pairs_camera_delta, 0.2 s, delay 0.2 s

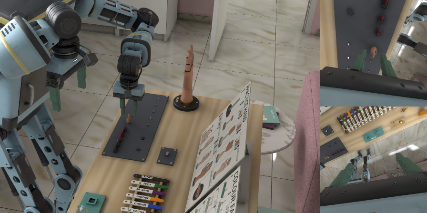R -234 -31 1230, -3 83 56, -39 50 -77, 110. L -120 20 1831, -4 83 56, -98 -15 16, 36. Base. Camera 1100, 3 -83 -56

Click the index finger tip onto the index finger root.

R: position x=+0 y=+0 z=+0 | L: position x=-1 y=+26 z=+18 rotation rx=+0.0 ry=+0.0 rz=+0.0 | base forward=+0 left=+0 turn_left=+0.0
